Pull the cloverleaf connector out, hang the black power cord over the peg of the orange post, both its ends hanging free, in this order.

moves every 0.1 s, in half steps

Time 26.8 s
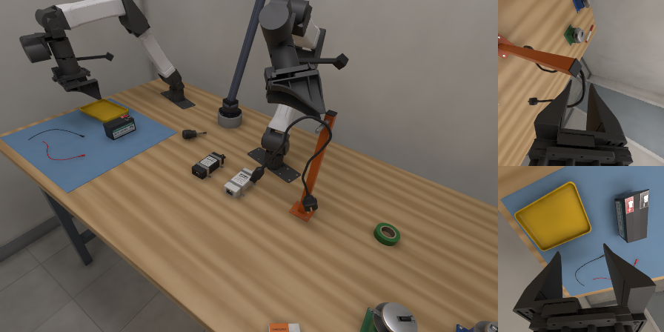C539 R369619484501600500569499427075 L543565376525558422493421439032

L494454523489508506500
L491442525488512507513
L485434519489514506500
L483434511490516503540
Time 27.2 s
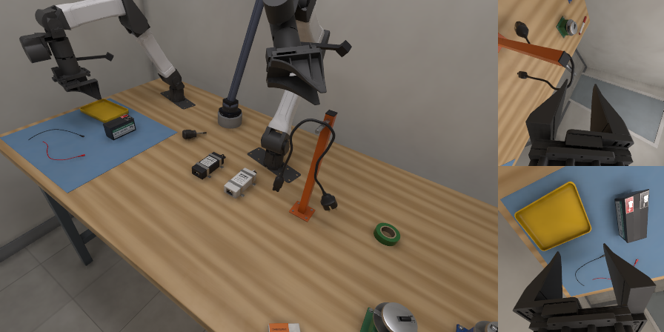C539 R369619484501600500569499427075 L540555379517554417491417445056

L482436505489514501530
L483442502489514501500
L483454498493510499500
L487466498495508498500
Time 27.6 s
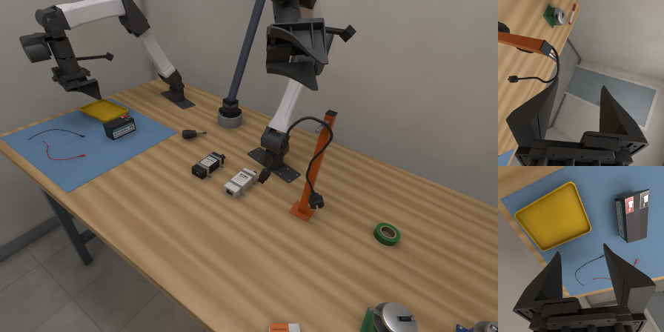C539 R369619484501600500569499427075 L537546379510548413489414451075

L492480498
hold
hold
hold
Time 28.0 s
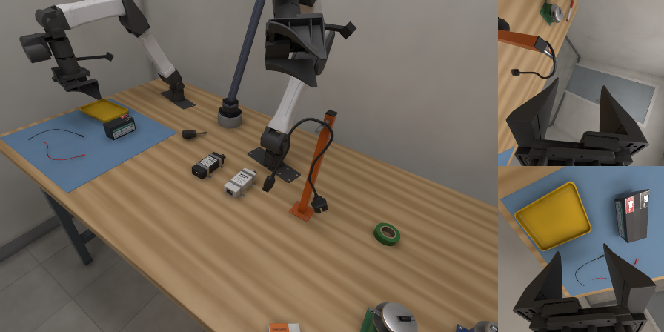C539 R369619484501600500569499427075 L537544379509548413488413452075

hold
hold
hold
hold
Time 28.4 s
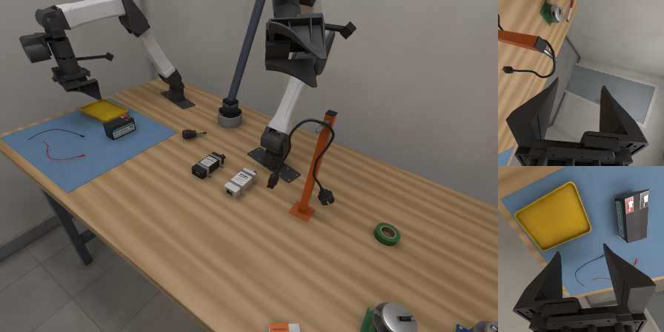C539 R369619484501600500569499427075 L537544379509548412488413452075

hold
hold
hold
hold
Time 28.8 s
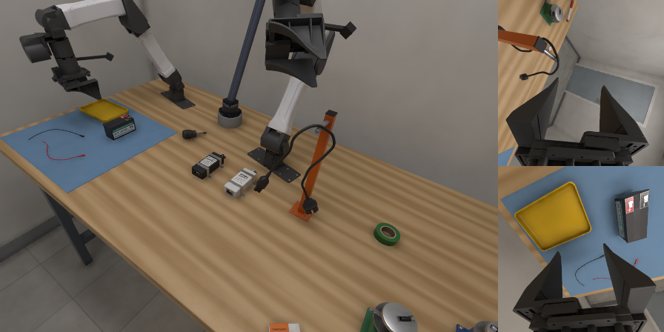C539 R369619484501600500569499427075 L537544379509548412488413452075

hold
hold
hold
hold
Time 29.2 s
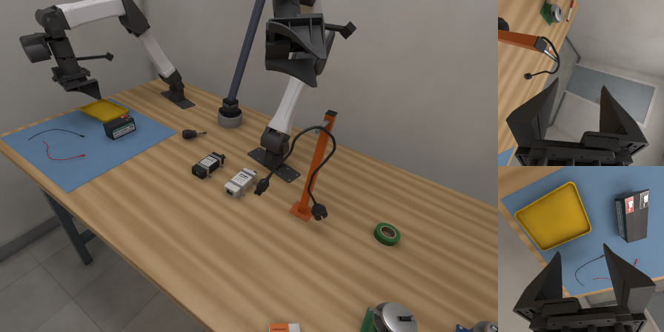C539 R369619484501600500569499427075 L537544379509548412488413452075

hold
hold
hold
hold
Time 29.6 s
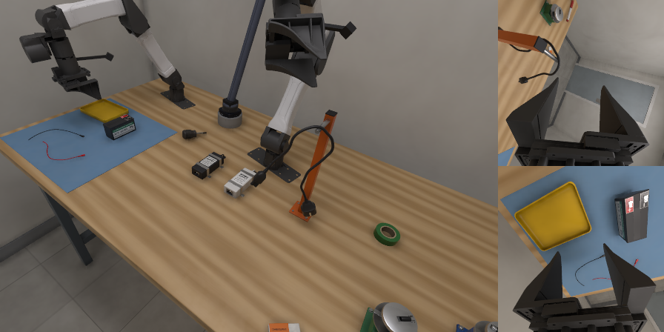C539 R369619484501600500569499427075 L537544379509548412488413452075

hold
hold
hold
hold
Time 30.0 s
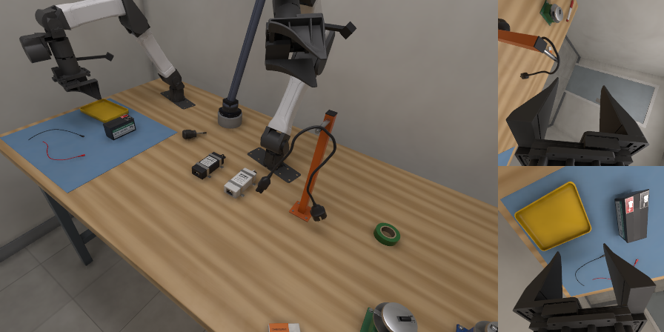C539 R369619484501600500569499427075 L537544379509548412488413452075

hold
hold
hold
hold
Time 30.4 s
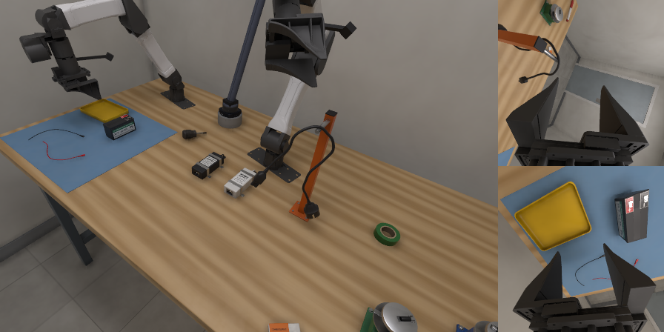C539 R369619484501600500569499427075 L537544379509548412488413452075

hold
hold
hold
hold
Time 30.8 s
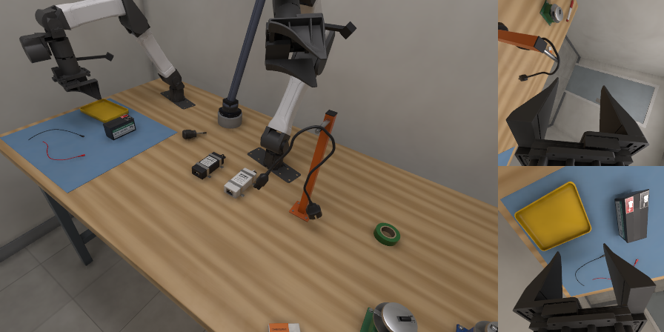C539 R369619484501600500569499427075 L537544379509548412488413452075

hold
hold
hold
hold
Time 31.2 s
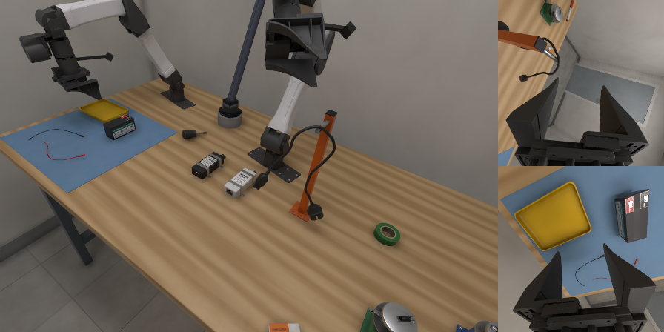C539 R369619484501600500569499427075 L537544379509548412488413452075

hold
hold
hold
L501500502500500496494
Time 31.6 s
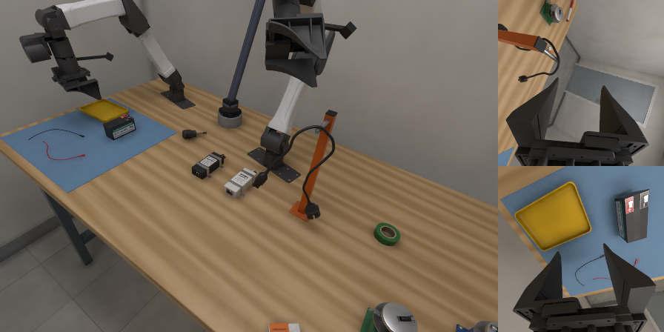C539 R369619484501600500569499427075 L537544379509548412488413452075

L501514497504504491500
L499536494509506484483
L496558488515512474500
L491572482521516466487
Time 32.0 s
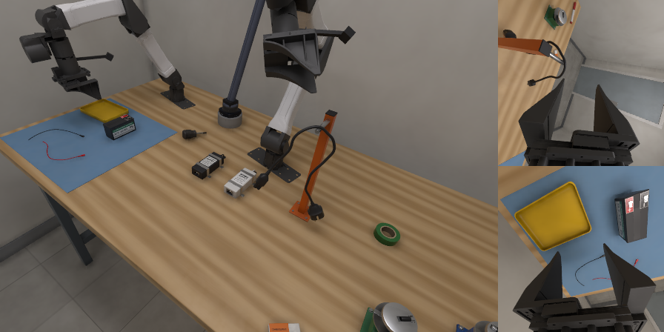C539 R369619484501600500569499427075 L536551378510552415477418447046

L488576477522518461500
L487574475524518460493
L490564476520516465500
L495548482515512474500
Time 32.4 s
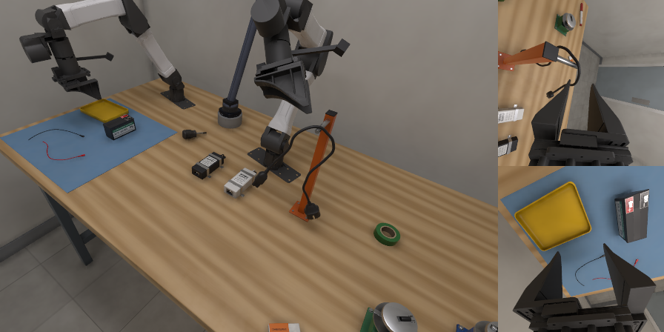C539 R369619484501600500569499427075 L535562374514559421455433441036

L494532485511508483500
hold
L497508495
hold
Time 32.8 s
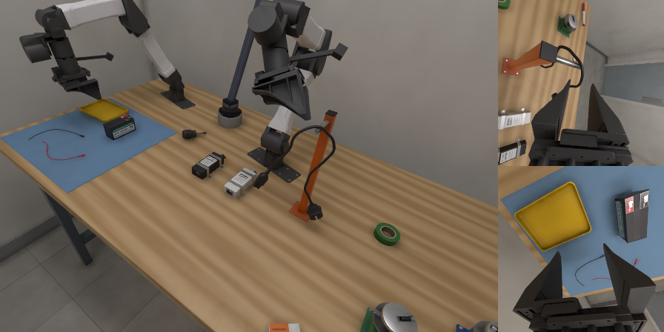C539 R369619484501600500569499427075 L534564373516561423450437440036

hold
hold
hold
hold
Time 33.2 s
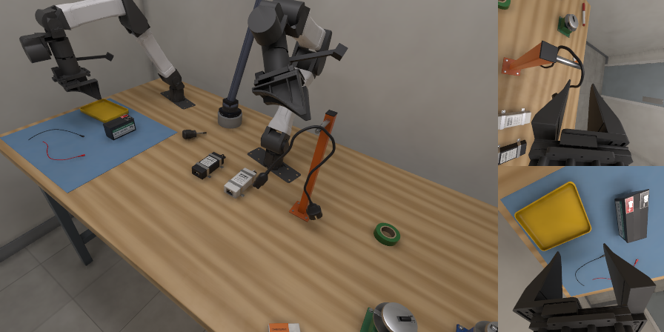C539 R369619484501600500569499427075 L534564373516561423450437440036

hold
hold
hold
hold
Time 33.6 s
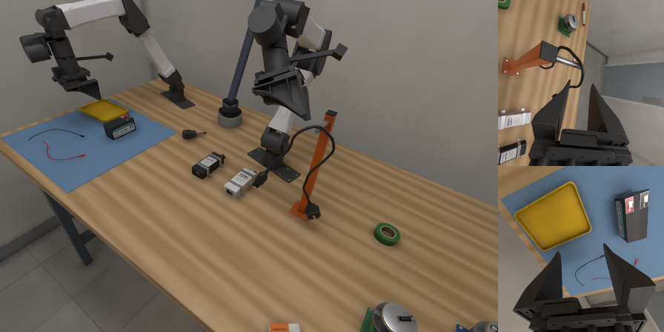C539 R369619484501600500569499427075 L534565373516561423450437440036

hold
hold
hold
hold
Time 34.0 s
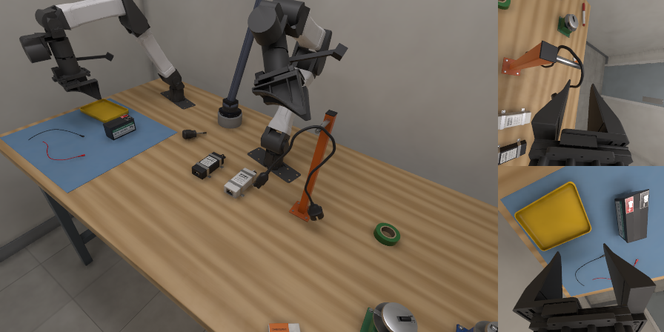C539 R369619484501600500569499427075 L534565373516561423450437440036

hold
L498508492
L497512486
L496518480
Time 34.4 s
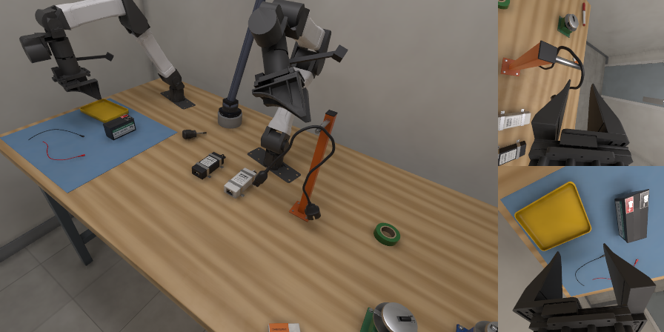C539 R369619484501600500569499427075 L534566372516562423450438440036

L496520475
L497526472502502499500
L498528471504502498500
L499526473
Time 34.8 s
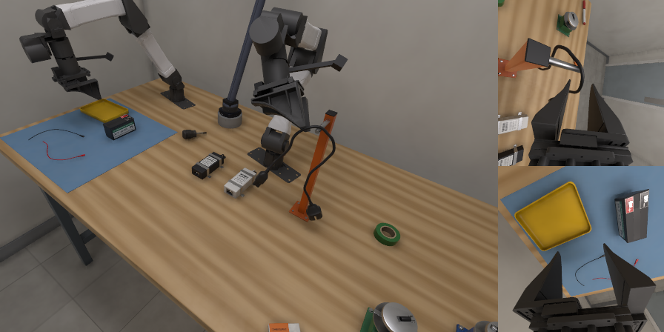C539 R369619484501600500569499427075 L534569368516562423449438440036

L500520479
hold
hold
hold
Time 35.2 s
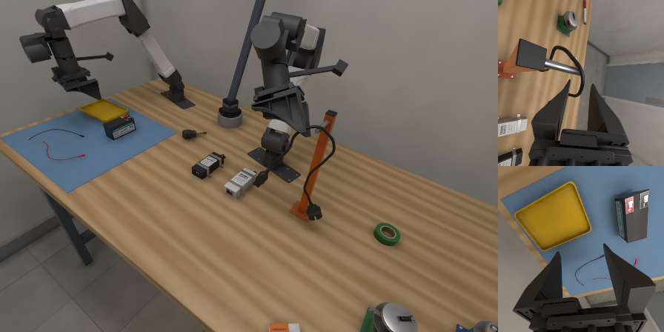C539 R369619484501600500569499427075 L535570366516562423449439440036

L497506495502500499464
hold
hold
hold
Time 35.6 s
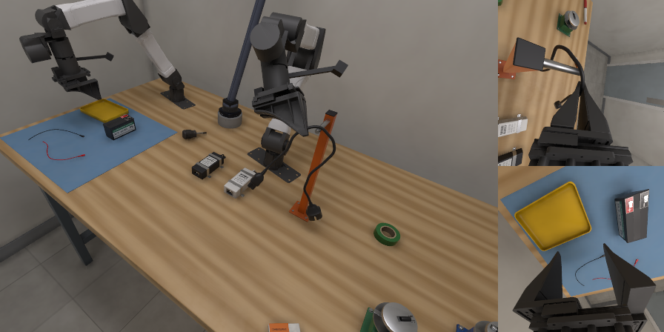C539 R369619484501600500569499427075 L534571366516563424449439439005

hold
hold
hold
hold
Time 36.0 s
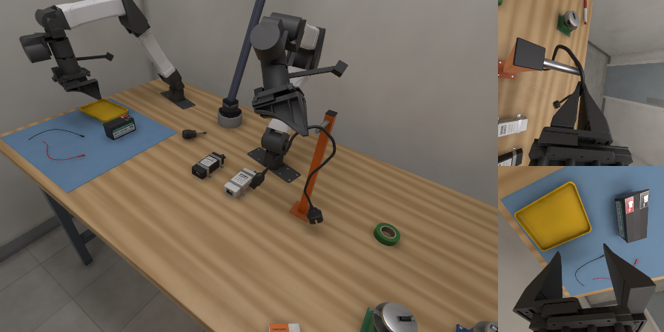C539 R369619484501600500569499427075 L534571366516563424449439439005

hold
hold
hold
hold
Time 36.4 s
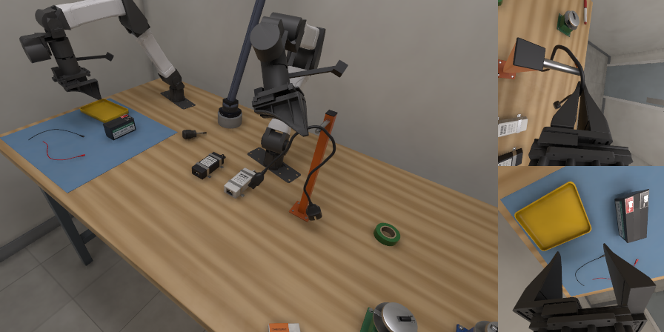C539 R369619484501600500569499427075 L534571366516563424449439439005

hold
hold
hold
hold
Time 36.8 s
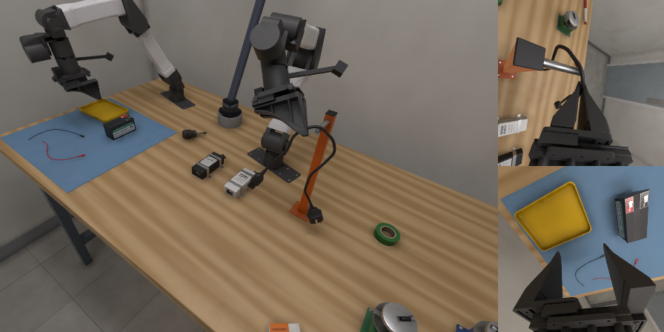C539 R369619484501600500569499427075 L534571366516563424449439439005

L502490504498500501500
L506478511496500502500
L513472520495500503500
L517472527
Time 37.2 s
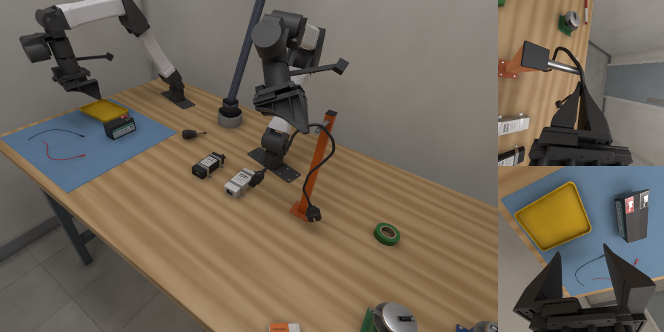C539 R369619484501600500569499427075 L535570368516563424449439439005

L523486531496500502500
L524500528500500500500
L519508519497500499500
L512514510497500499500
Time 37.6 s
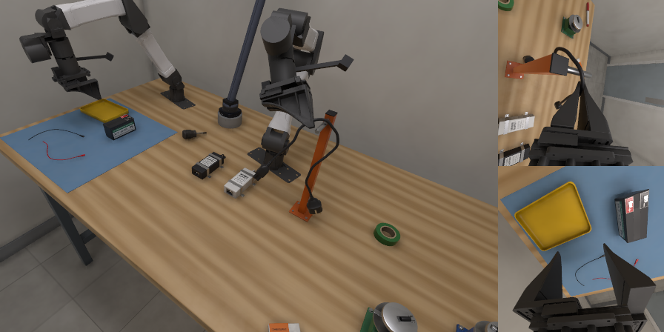C539 R369619484501600500569499427075 L539570372516563424450439439005

L506516503
L502512499
hold
L502508499500500500500
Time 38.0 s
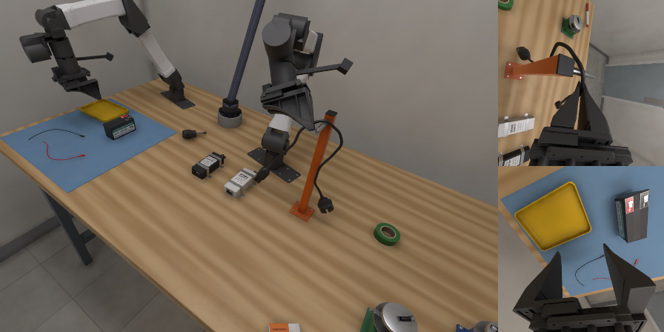C539 R369619484501600500569499427075 L539571373516561422450437440005

hold
hold
hold
hold
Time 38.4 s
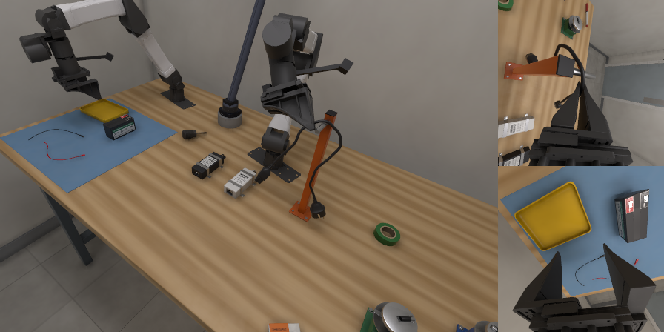C539 R369619484501600500569499427075 L539571372516561422450437440005

hold
hold
hold
hold
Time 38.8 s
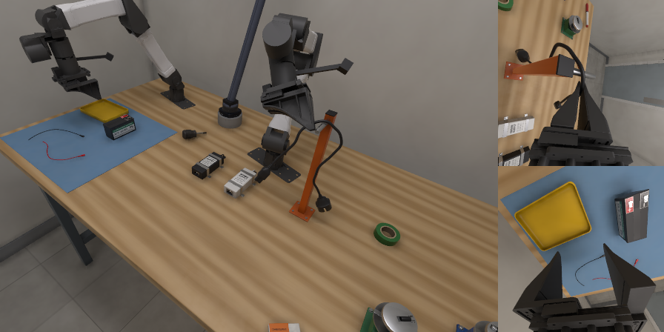C539 R369619484501600500569499427075 L539571372516561422450437440005

hold
hold
hold
hold
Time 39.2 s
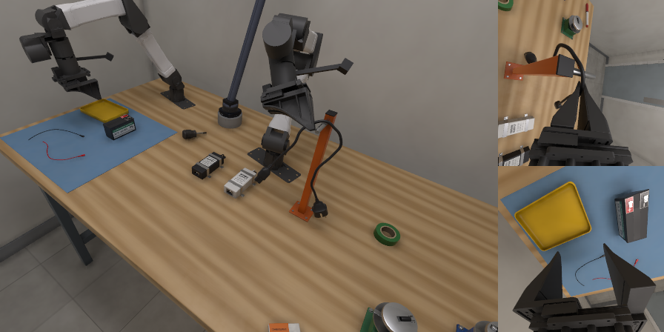C539 R369619484501600500569499427075 L539571372516561422450437440005

L501508502502500499540
L503506505
L502500508500500500500
L500492513498500501500
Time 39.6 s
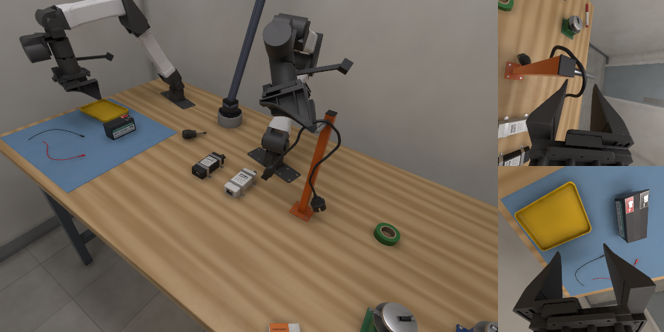C539 R369619484501600500569499427075 L539571373515561422450437441045

L499482516496502502500
L496470518495506503500
L494450523491508505500
L490436528488510507500
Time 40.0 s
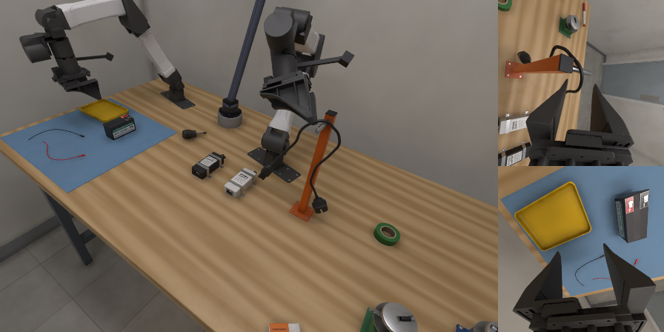C539 R369619484501600500569499427075 L538566376512559420449435444045

L484432522488512504500
L481432512489514501530
L483434507489512501500
L484442499491510500500
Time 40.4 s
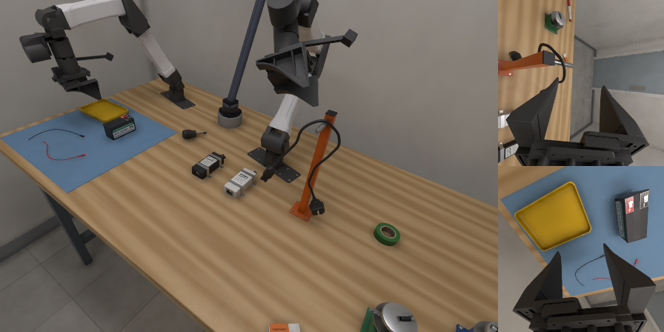C539 R369619484501600500569499427075 L535555378504553415447430453075

L487456498493506499500
L492468498495504498500
L497478499
hold
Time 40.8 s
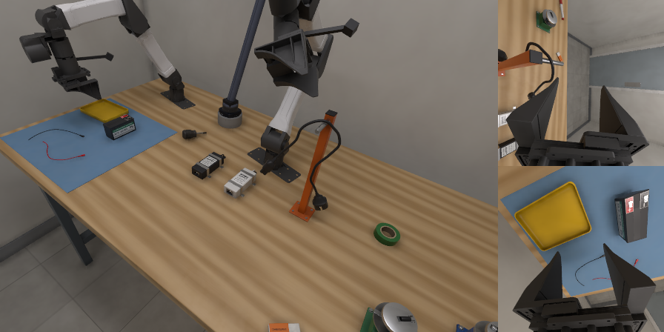C539 R369619484501600500569499427075 L534550377502551414446428456075

hold
hold
hold
hold
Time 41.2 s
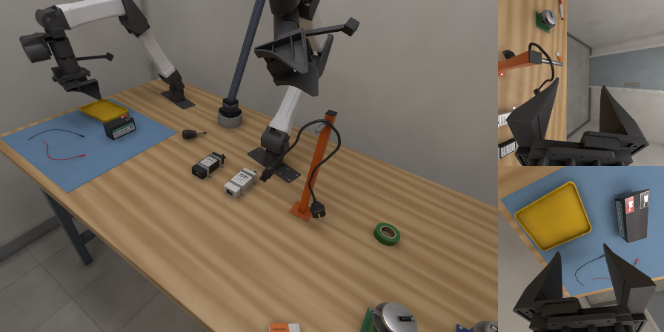C539 R369619484501600500569499427075 L534550377502551414446428456075

hold
hold
hold
hold
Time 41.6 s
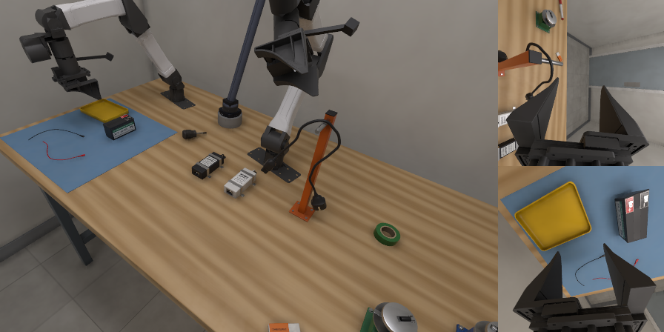C539 R369619484501600500569499427075 L534550377502551414446428456075

hold
hold
hold
hold
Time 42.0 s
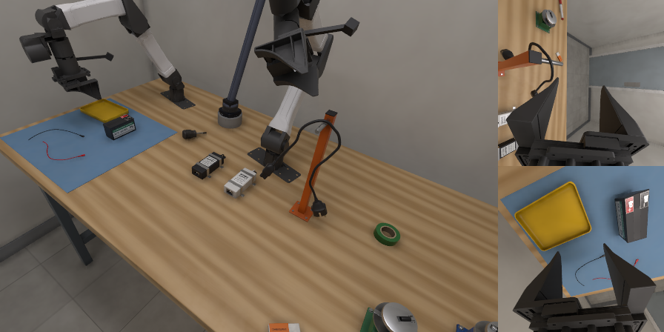C539 R369619484501600500569499427075 L534550377502551414446428456075

hold
hold
hold
hold
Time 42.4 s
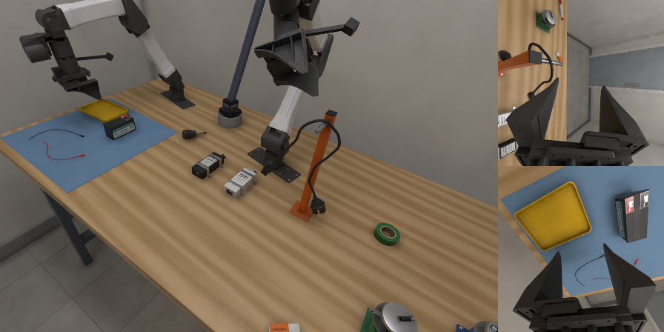C539 R369619484501600500569499427075 L534550377502551414446428456075

hold
hold
hold
hold
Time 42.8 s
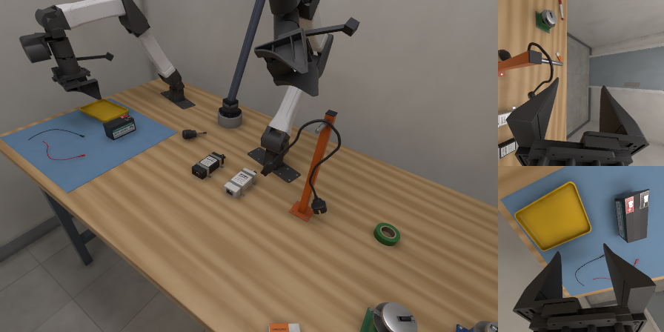C539 R369619484501600500569499427075 L534550377502551414446428456075

hold
hold
hold
hold
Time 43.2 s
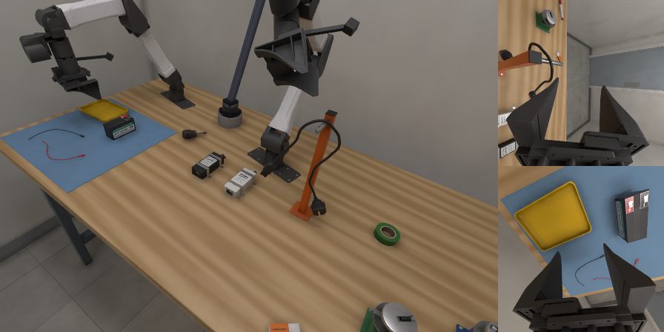C539 R369619484501600500569499427075 L534550377502551414446428456075

hold
hold
hold
hold
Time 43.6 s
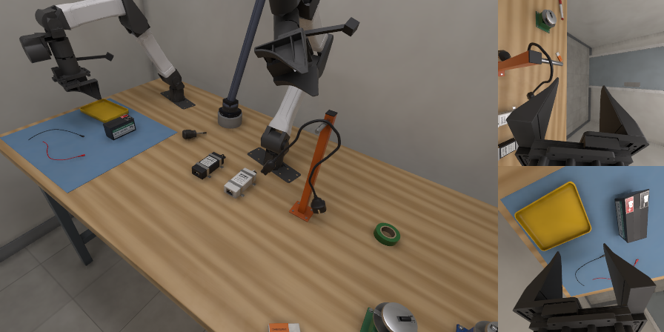C539 R369619484501600500569499427075 L534550377502551414446428456075

hold
hold
hold
hold
